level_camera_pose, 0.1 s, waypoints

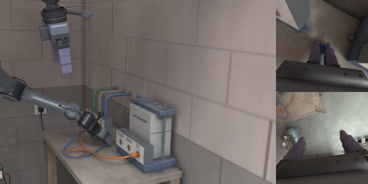R -213 131 959, 9 97 22, 41 17 -90, 94. L -136 623 1641, 46 70 55, 77 0 -64, 17. Base. Camera 648, 1 21 98, 100 -3 0
R447533490509597522541517410094 L466656660546570555577500436017 B500500500

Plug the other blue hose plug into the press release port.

L464650656546570555577500436000 B500500499
